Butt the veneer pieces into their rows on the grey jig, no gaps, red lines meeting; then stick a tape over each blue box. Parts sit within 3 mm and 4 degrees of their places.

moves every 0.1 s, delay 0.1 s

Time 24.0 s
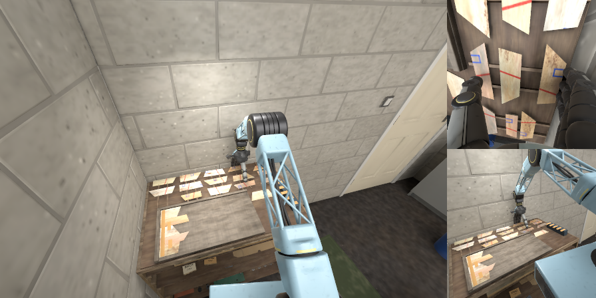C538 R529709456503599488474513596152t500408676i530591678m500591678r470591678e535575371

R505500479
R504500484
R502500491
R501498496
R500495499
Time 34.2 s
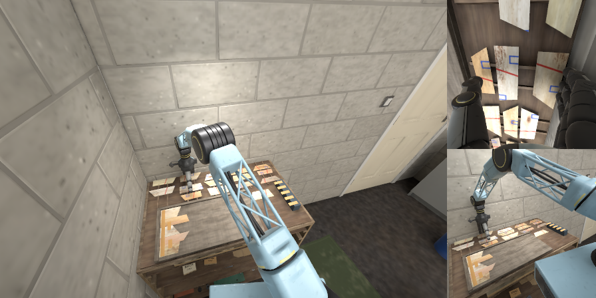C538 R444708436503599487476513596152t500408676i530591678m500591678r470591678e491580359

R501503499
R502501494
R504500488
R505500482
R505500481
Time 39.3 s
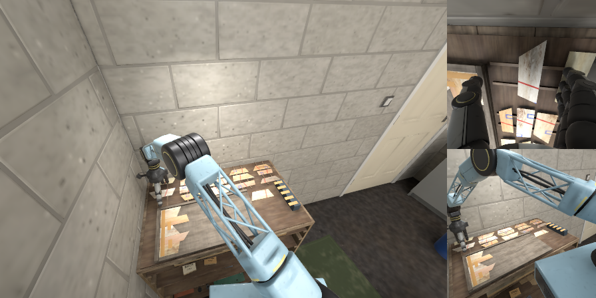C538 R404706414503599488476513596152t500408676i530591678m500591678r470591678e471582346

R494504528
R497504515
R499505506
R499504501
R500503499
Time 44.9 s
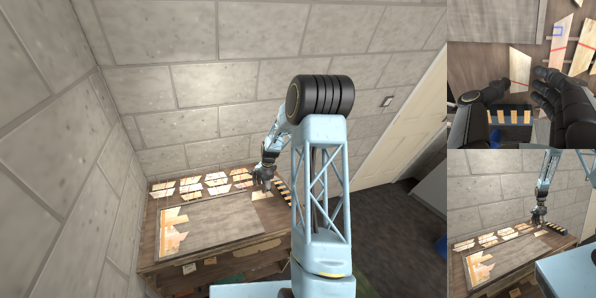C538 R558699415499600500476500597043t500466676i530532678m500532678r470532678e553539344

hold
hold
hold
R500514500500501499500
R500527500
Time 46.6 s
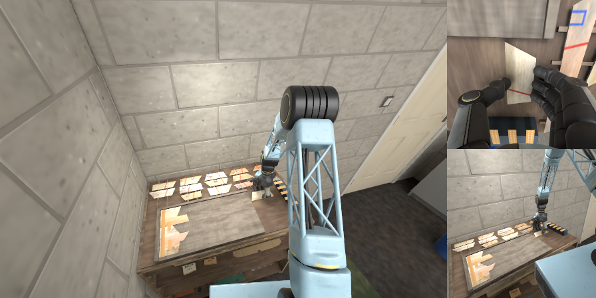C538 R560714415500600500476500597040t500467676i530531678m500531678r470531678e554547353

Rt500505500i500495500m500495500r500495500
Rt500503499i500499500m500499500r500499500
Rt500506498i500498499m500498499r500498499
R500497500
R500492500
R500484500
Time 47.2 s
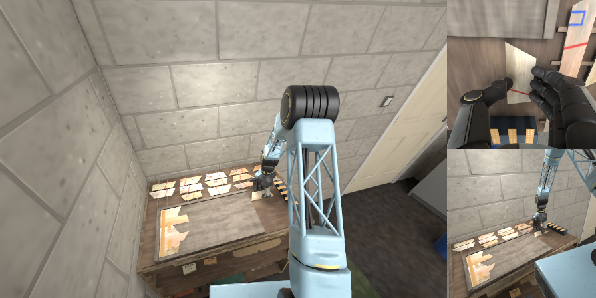C538 R560713415500600500476500597035t500470676i530528678m500528678r470528678e554547352

R500476500
R499471500
R499470499
R492476497500500500500
R481485495501500500500
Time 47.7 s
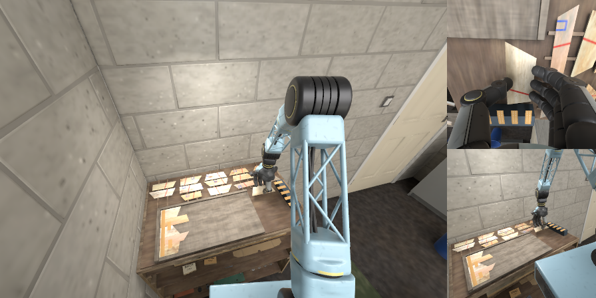C538 R559700415500600501477500597035t500470676i530528678m500528678r470528678e553540345

R464493490
R448497485501500501500
R438499482502500501500e465492488
R435500480503500500500
R434500481503499500500
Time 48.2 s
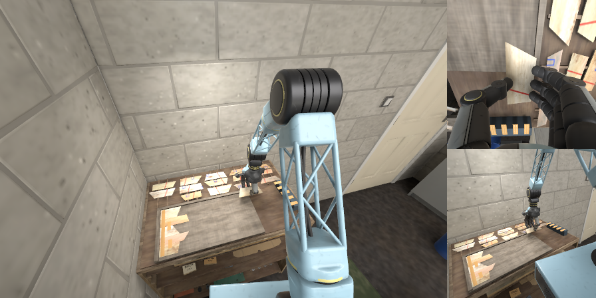C538 R535697408500600503477496597035t500470676i530528678m500528678r470528678e542535339

R436500481502499501500
R436500481502500501500
R435500481502500501500
R434501480502499501500
R436502480502499501500
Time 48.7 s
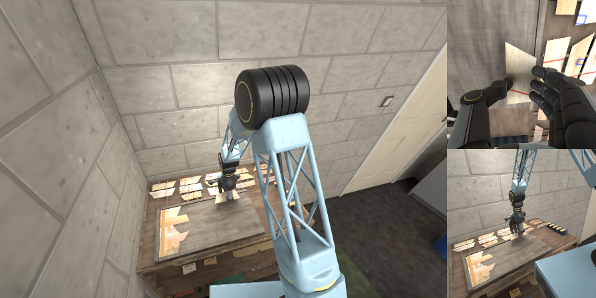C538 R501697398499600508476492597035t500470676i530528678m500528678r470528678e522532332

R436505481502500501500
R435510481503500501500
R436514481
R439516482502499501500
R448514485502500502500
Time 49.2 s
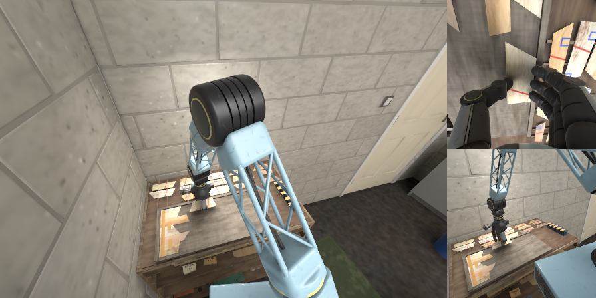C538 R467702388498599512476488596035t500470676i530528678m500528678r470528678e500536325

R464511488502500501500
R480505494
R493502498
hold
hold
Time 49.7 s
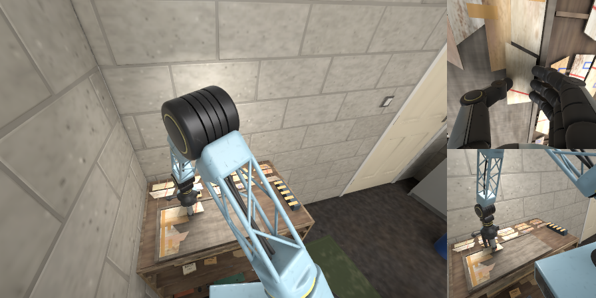C538 R453706384497599514476486596035t500470676i530528678m500528678r470528678e488540321

hold
R499503503500500501500
R498506506
R498506506
hold
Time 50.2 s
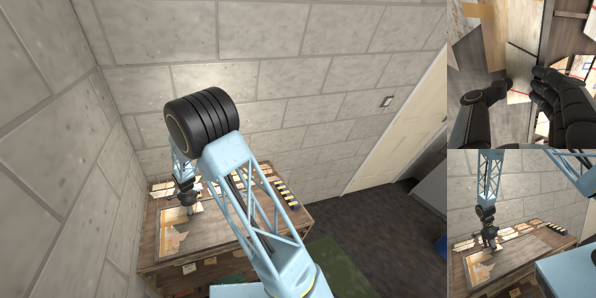C538 R453707386496599514476486596035t500470676i530528678m500528678r470528678e488541323

R499500500
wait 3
Rt500504499
Rt500501500i500499500m500499500r500499500
Rt500498500i500502500m500502500r500502500
Rt500497500
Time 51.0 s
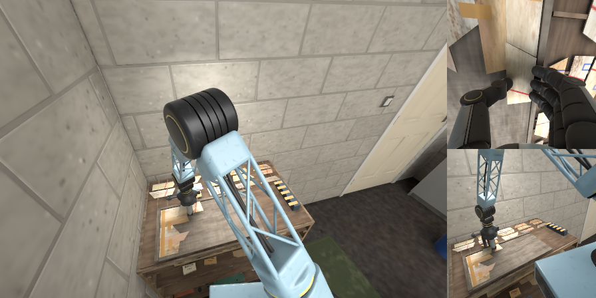C538 R452708386496599514476486596035t500470676i530528678m500528678r470528678e488542323

hold
hold
Ri500501500m500501500r500501500
hold
R500499501500499500500
R499500504
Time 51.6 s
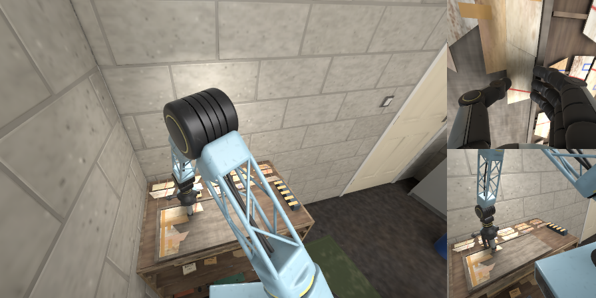C538 R452708386496599514476486596040t500467676i530531678m500531678r470531678e488542323

R499500505
R499500504
R499499502
hold
R500500499
R501500496
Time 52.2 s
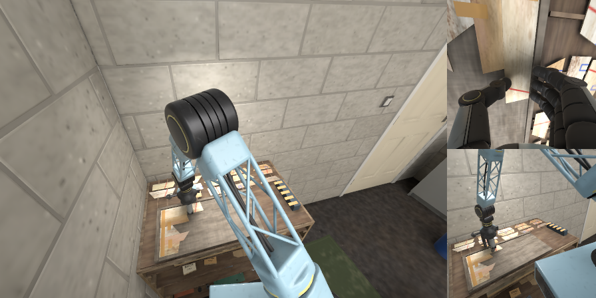C538 R452708388496599514475486596040t500467676i530531678m500531678r470531678e488543324

R499495491
R495486485
R494485485
R497492492
hold
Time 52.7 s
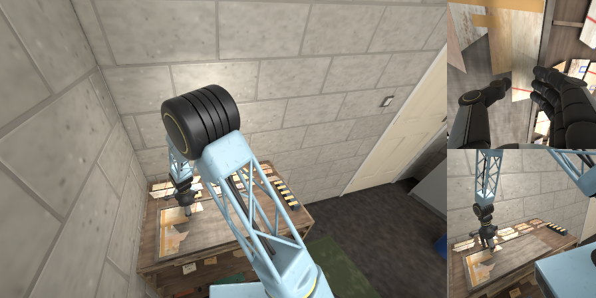C538 R450704383496599514475485596040t500467676i530531678m500531678r470531678e488539320

hold
hold
R506496506t500498500i500501500m500501500r500501500
R514494513499500500500
R526494525498501499500
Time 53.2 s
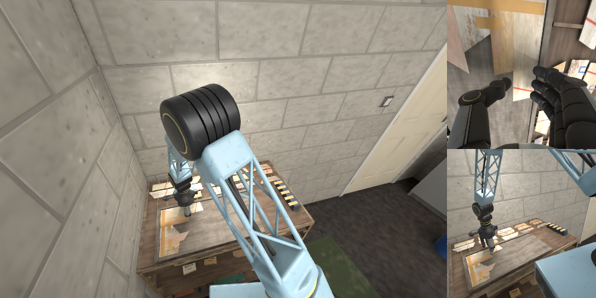C538 R451703383496599514475486596040t500467676i530531678m500531678r470531678e489539319

R536496534496501499500i500501500m500501500r500501500
R541498540496500499500
R544499542496500499500
R544501542496501499500
R543504543496501499500
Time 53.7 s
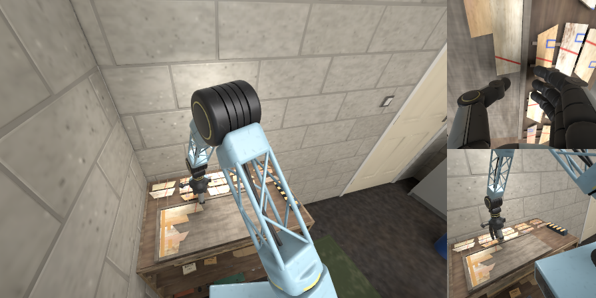C538 R469701400498600508475492597043t500465676i530532678m500532678r470532678e501540332

R543508542496501499500
R540510538496500499500
R530509528
R519506518499500500500
R508502508
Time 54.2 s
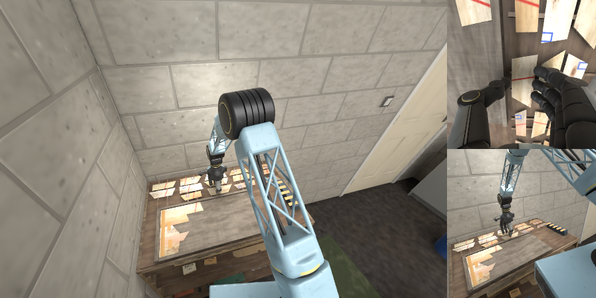C538 R490705420500600501476499597043t500465676i530532678m500532678r470532678e513549347

hold
R500500500
hold
R500501500
R500507500
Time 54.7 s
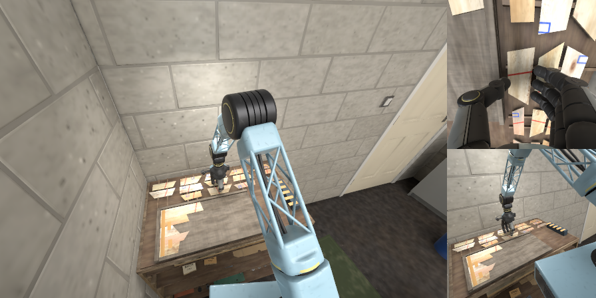C538 R492706422500600501476499597043t500465676i530532678m500532678r470532678e515550349

R500514500499501499500
R500515500
R500510500500500500500
R501505499
R501503499
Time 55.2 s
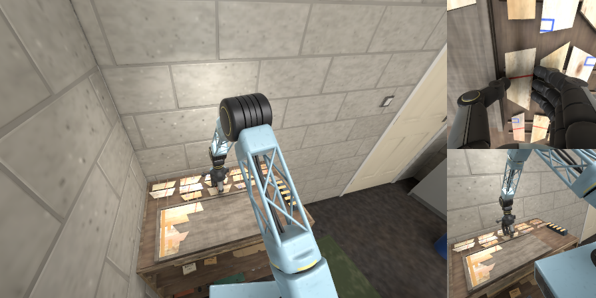C538 R492711422500600500477500597043t500465676i530532678m500532678r470532678e513553351

R500502500
hold
hold
Rt500502500i500498500m500498500r500498500
Rt500506500i500495500m500495500r500495500
Ri500495500m500495500r500495500
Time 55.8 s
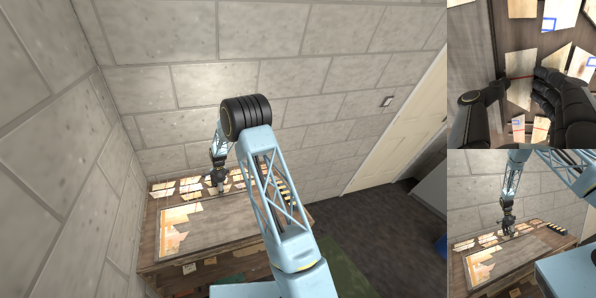C538 R492712422500600500477500597042t500466676i530531678m500531678r470531678e513554352

Rt500506500i500495500m500495500r500495500
Rt500503500i500499500m500499500r500499500
Rt500505498i500497499m500497499r500497499
R500499500
R500495500
R500489499
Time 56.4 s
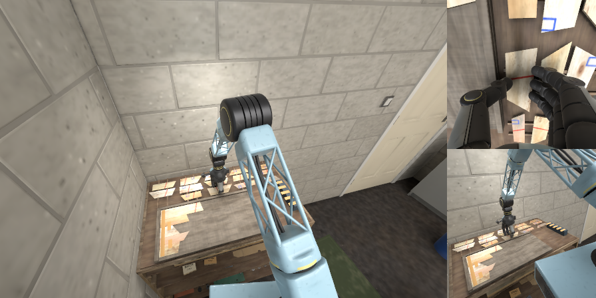C538 R492711422500600500477500597034t500470676i530528678m500528678r470528678e513553352

R500481497
R499476492502500500500
R496480476505500501500
R493490458507499502500
R491501444509499502500
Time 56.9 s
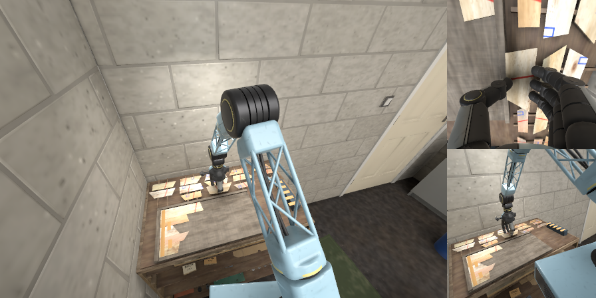C538 R491703415499600505477495597035t500470676i530527678m500528678r470528678e514545344

R490508441510499502500
R492510452508499502500
R496509470505500501500
R499506487502500501500
hold
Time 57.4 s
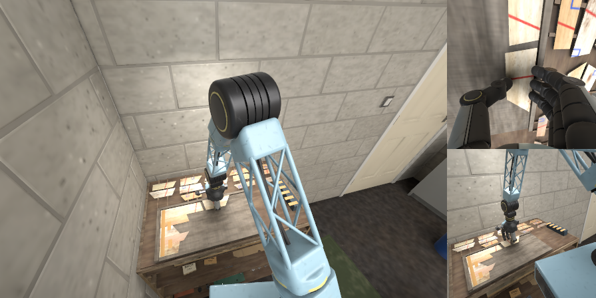C538 R487706393496598519476481595035t500470676i530527678m500528678r470528678e509536330

hold
R496503503499500500500
R491507506
R491506505
R495502502
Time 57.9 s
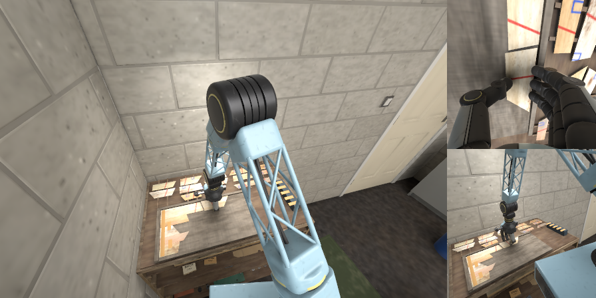C538 R485708394495598518476481595035t500470676i530527678m500528678r470528678e508537331

hold
hold
hold
R500500500
Ri500498500m500498500r500498500
Rt500502500i500500499m500500499r500500499
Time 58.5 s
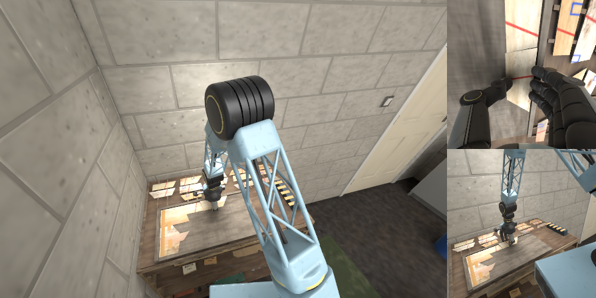C538 R484708394495598518476481595035t500470676i530527678m500528678r470528678e507538332

Rt500499500i500502500m500502500r500502500
Rt500497500i500503500m500503500r500503500
hold
hold
hold
hold
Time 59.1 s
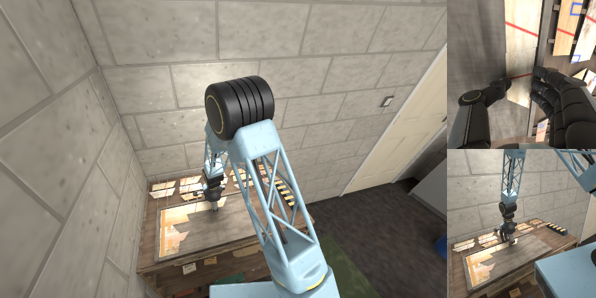C538 R484708394495598518476481595040t500467676i530530678m500530678r470530678e507538332

R500500501
R498500503
R497500504
R498499503
R499500502
R500500501
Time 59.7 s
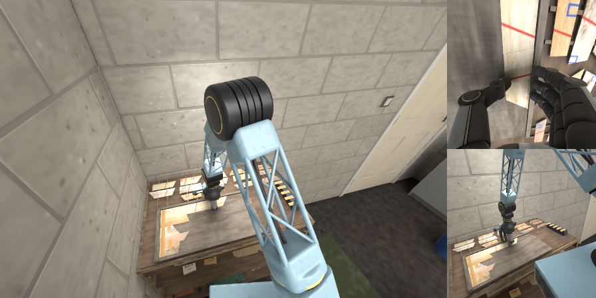C538 R483708396495598518476481595040t500467676i530530678m500530678r470530678e506538332

R500500499
R501499496t500501500
R500495490
R495487485
R493485485
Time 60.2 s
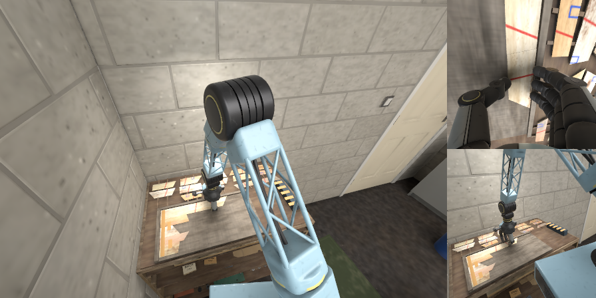C538 R483707393495598518476481595040t500467676i530530678m500530678r470531678e506537331

hold
hold
hold
R500499500
hold
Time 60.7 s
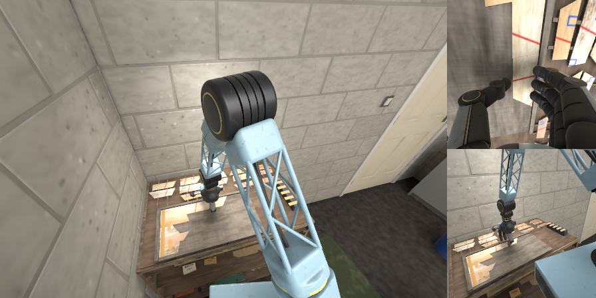C538 R481704390495598518476481595040t500467676i530530678m500530678r470531678e506534326

hold
R500499500
hold
hold
hold
R495498507499499499500t500499500i500502500m500502500r500502500
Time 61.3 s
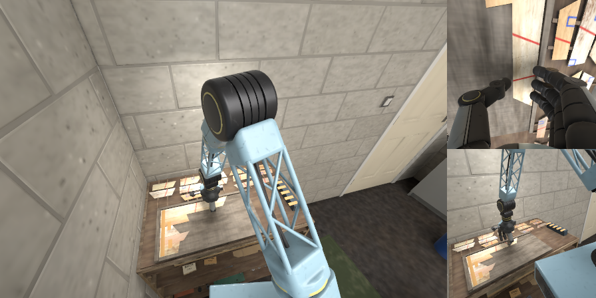C538 R481703390495598518476481595040t500467676i530530678m500530678r470531678e506534326

R488495517498499499500
R476494532497500499500
R467495544496500499500
R461498551495500499500e481529525
R460500554494500499500e479534528
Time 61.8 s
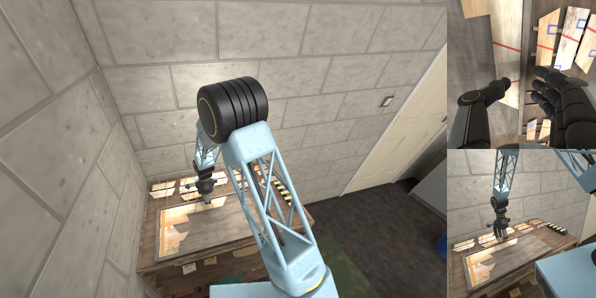C538 R472701402497599514475486596043t500466676i530532678m500532678r470532678e502539331

R460502553495500499500e480539530
R461505552496500499500
R464507549496500499500
R466508546496500500500
R472508537497500500500
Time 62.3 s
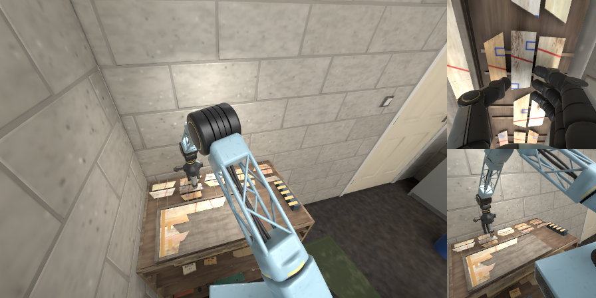C538 R452703429500600503475497597043t500466676i530532678m500532678r470532678e492561347

R480507527
R488503515500500500500
hold
hold
R501500499
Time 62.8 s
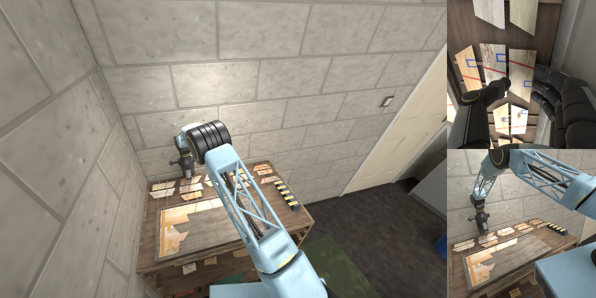C538 R443706442501600500475501597043t500466676i530532678m500532678r470532678e488576354

hold
hold
R499507501500501501500
R499514502
R500515502500501501500
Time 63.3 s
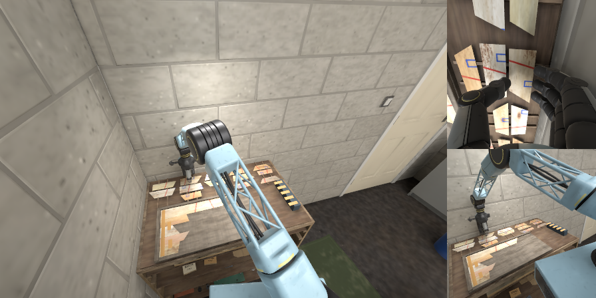C538 R442706442500600500475500597043t500466676i530532678m500532678r470532678e488576355

R500510501
R500505500
R500504500
hold
hold
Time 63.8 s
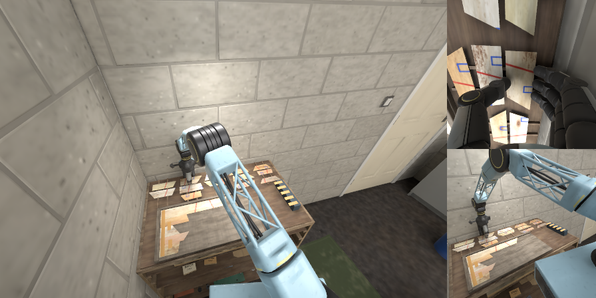C538 R442712442499600500476500597043t500466676i530532678m500532678r470532678e487579356

Rt500499500
hold
Rt500502500i500498500m500498500r500498500
Rt500505500i500495500m500495500r500495500
Ri500495500m500495500r500495500
Rt500505500i500495500m500495500r500495500
Rt500502500i500499500m500499500r500499500
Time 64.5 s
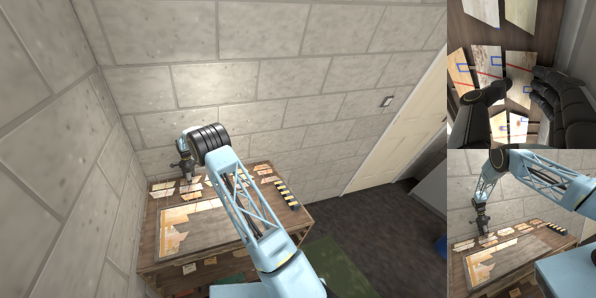C538 R442712442499600500476500597035t500470676i530528678m500528678r470528678e487579356

Rt500505498i500498499m500498499r500498499
R500500500
R500495500
R501489499t500505499
R503480498500502500500
R506474497500507500500
R517476492499519500500
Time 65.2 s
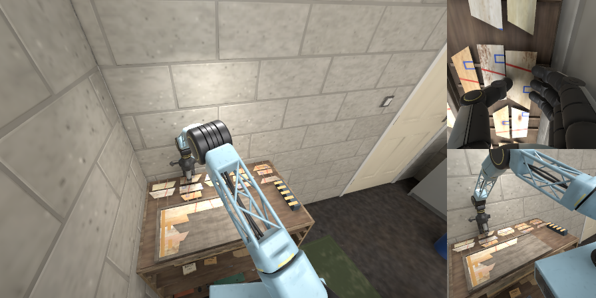C538 R443706442499600500478500598035t500470676i530528678m500528678r470528678e488576355

R529484486498532500500
R540492481497543500500
R545497477496549500500
R548499476496552501500
R548499476497553502500
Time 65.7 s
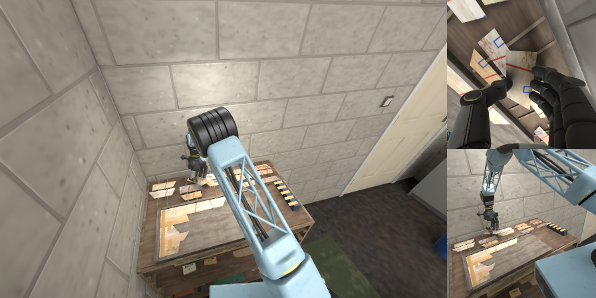C538 R461700432497600497546504589035t500470676i530528678m500528678r470528678e492563348

R549499476497553502500e507477484
R548500475497552502500
R548500475498552502500
R548500475499552503500
R548500475500552503500
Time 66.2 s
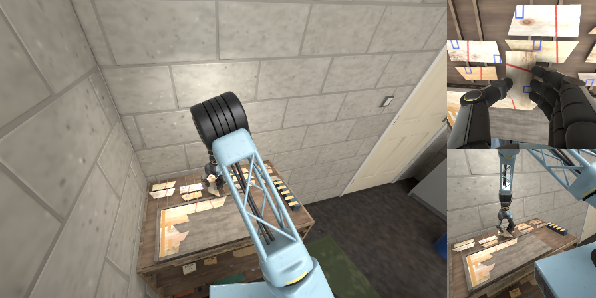C538 R486700419489599500599511512035t500470676i530528678m500528678r470528678e497550340

R548501475500552502500
R547503475501553502500
R547506475501552502500
R546509476502550502500
R542511478502547501500
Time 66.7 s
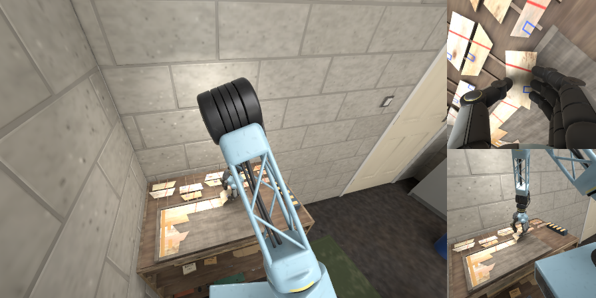C538 R511702407489599513566517426035t500470676i530528678m500528678r470528678e502541333

R532511483501536500500
R520510488501523500500e495503501
R509507495500510499500e495504502
R502503498500503499500e496502500
R500500500
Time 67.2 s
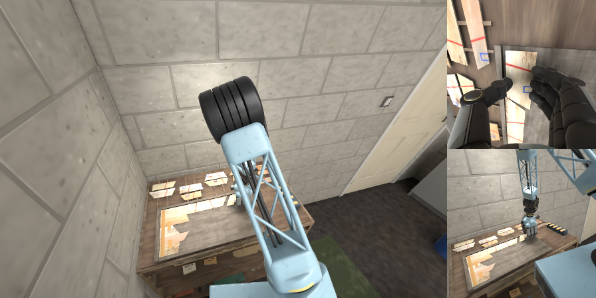C538 R523707400496598519524519405035t500470676i530528678m500528678r470528678e503540332

R500500500
hold
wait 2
R500501500
hold
hold
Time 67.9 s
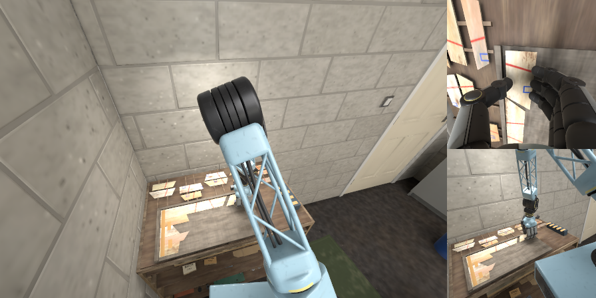C538 R523707400496598519525519405035t500470676i530528678m500528678r470528678e503540332

hold
R495500502500499501500
R490501503
R489503503
R491504502
R495503501
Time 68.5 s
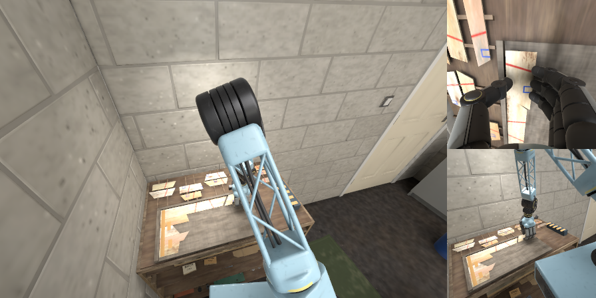C538 R520708401495598519525519405035t500470676i530528678m500528678r470528678e501541333

R498502501
hold
R499500500
hold
hold
